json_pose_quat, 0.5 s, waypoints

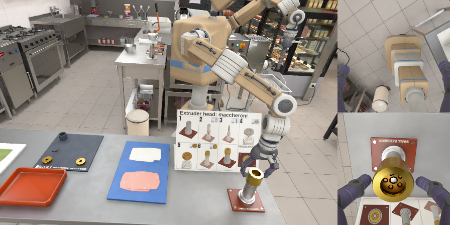R 438 -493 165, 0 0 -100, -88 -47 0, 65, tips 0 -41 146, 0 40 146. L 394 117 436, 0 0 -100, 0 -100 0, 126, tips 0 75 146, 0 -74 147. Base. Camera 380 -1145 766, -39 75 -53, 87 49 6
{"right": {"position": [0.438, -0.493, 0.165], "rotation": [0.001, 0.857, -0.515, 0.002], "gripper": 0.065, "thumb": [0.000, -0.041, 0.146], "index": [0.000, 0.040, 0.146]}, "left": {"position": [0.394, 0.117, 0.436], "rotation": [0.001, -1.000, 0.000, 0.001], "gripper": 0.126, "thumb": [0.000, 0.075, 0.146], "index": [0.000, -0.074, 0.147]}, "base": [0.000, 0.000, 0.000]}

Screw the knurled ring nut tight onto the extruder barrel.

{"right": {"position": [0.438, -0.492, 0.165], "rotation": [0.003, 1.000, -0.030, 0.001]}, "left": {"position": [0.394, 0.116, 0.436]}}
